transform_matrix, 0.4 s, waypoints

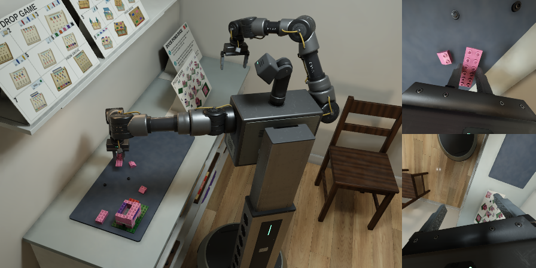R 453 60 1298, 0 0 -100, 0 100 0, 110. L 328 668 863, 0 0 -100, 15 99 1, 31. Base. Camera -1102 649 2266, 73 -21 -66, -22 -97 6
right matrix: -1.000 0.000 -0.001 0.453 0.000 1.000 -0.001 0.060 0.001 -0.001 -1.000 1.298; gripper: 0.110
left matrix: -0.988 0.154 0.005 0.328 0.154 0.988 0.005 0.668 -0.004 0.005 -1.000 0.863; gripper: 0.031
base: 0.000 0.000 0.000

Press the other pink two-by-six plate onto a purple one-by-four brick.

right matrix: -1.000 0.000 0.000 0.453 0.000 1.000 -0.001 0.061 0.000 -0.001 -1.000 1.298
left matrix: -0.948 0.319 0.003 0.185 0.319 0.948 -0.002 0.669 -0.004 -0.001 -1.000 0.887; gripper: 0.000
